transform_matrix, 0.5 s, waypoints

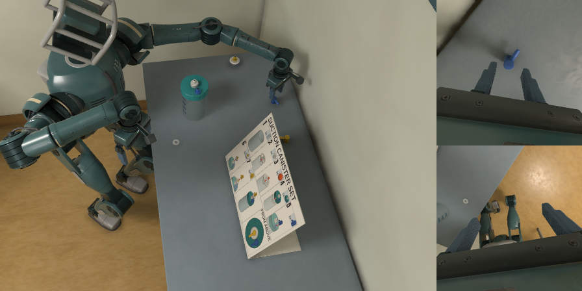R 377 -176 348, 0 0 -100, 0 -100 0, 110. L 587 474 65, 0 1 -100, -22 -97 -1, 44. Base. Camera 918 -699 1502, -24 48 -84, 87 50 4
right matrix: 1.000 0.000 0.000 0.377 0.000 -1.000 0.000 -0.176 0.000 0.000 -1.000 0.348; gripper: 0.110
left matrix: 0.974 -0.224 -0.004 0.587 -0.224 -0.974 0.006 0.474 -0.005 -0.005 -1.000 0.065; gripper: 0.044
base: 0.000 0.000 0.000

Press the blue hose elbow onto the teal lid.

right matrix: 1.000 0.000 0.000 0.377 0.000 -1.000 0.000 -0.176 0.000 0.000 -1.000 0.347
left matrix: 0.972 -0.233 -0.004 0.584 -0.233 -0.972 0.006 0.475 -0.005 -0.005 -1.000 0.029; gripper: 0.037
